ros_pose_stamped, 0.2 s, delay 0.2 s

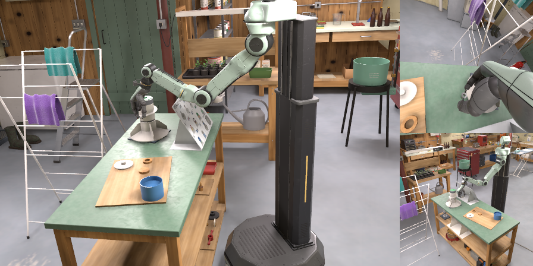R 631 -402 215, -2 32 -95, 49 -82 -29, 21, tips 19 29 149, 20 84 150, 8 54 76, -14 52 67. Base. Camera 888 1737 982, -25 -89 -39, -95 30 -7
pose: {position: {x: 0.6305, y: -0.4016, z: 0.2146}, orientation: {x: -0.954, y: -0.251, z: -0.034, w: 0.159}}
gripper: {position: 0.0210}
thumb: {thumb_x: 0.0193, thumb_y: 0.0287, thumb_z: 0.1486}
index: {index_x: 0.0199, index_y: 0.0839, index_z: 0.1499}
middle: {middle_x: 0.0081, middle_y: 0.0537, middle_z: 0.0756}
ring: {ring_x: -0.0142, ring_y: 0.0522, ring_z: 0.0671}
base: {forward: 0.0000, left: 0.0000, turn_left: 0.000}

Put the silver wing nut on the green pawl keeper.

pose: {position: {x: 0.6117, y: -0.4956, z: 0.2797}, orientation: {x: -0.914, y: -0.379, z: -0.068, w: 0.127}}
gripper: {position: 0.0059}
thumb: {thumb_x: 0.0198, thumb_y: 0.0421, thumb_z: 0.1456}
index: {index_x: 0.0212, index_y: 0.0711, index_z: 0.1469}
middle: {middle_x: 0.0081, middle_y: 0.0529, middle_z: 0.0762}
ring: {ring_x: -0.0143, ring_y: 0.0523, ring_z: 0.0671}
base: {forward: 0.0001, left: 0.0000, turn_left: 0.000}
